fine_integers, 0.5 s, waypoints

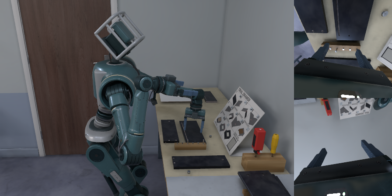R 362 -349 459, 91 34 -24, -33 94 5, 110. L 463 -59 105, -9 -12 -99, 96 -26 -6, 84. Base. Camera 156 -1399 829, 3 93 -36, 100 -3 -1
36152,-34919,45916,-2717,17984,2875,11000,46291,-5940,10457,24496,18902,-2222,8400,0,0,0

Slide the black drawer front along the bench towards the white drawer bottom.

36151,-34913,45929,-2721,17980,2877,11000,48187,-4839,9982,22415,22008,-348,8400,-5,17,0
